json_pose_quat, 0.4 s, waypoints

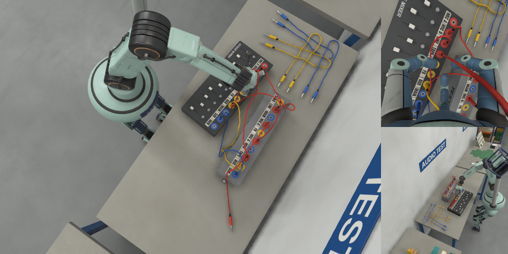R 401 288 1021, 12 46 -88, 98 -17 4, 30, tips 0 -23 132, 19 11 133, -20 12 132. Base. Camera 433 -218 2143, -11 17 -98, 84 54 0
{"arm": {"position": [0.401, 0.288, 1.021], "rotation": [0.142, -0.738, -0.629, -0.199], "gripper": 0.030, "thumb": [0.000, -0.023, 0.132], "index": [0.019, 0.011, 0.133], "middle": [-0.020, 0.012, 0.132]}, "base": [0.000, 0.000, 0.000]}

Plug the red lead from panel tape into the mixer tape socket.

{"arm": {"position": [0.401, 0.284, 1.031], "thumb": [0.000, -0.024, 0.133], "index": [0.019, 0.011, 0.132], "middle": [-0.020, 0.012, 0.133]}}
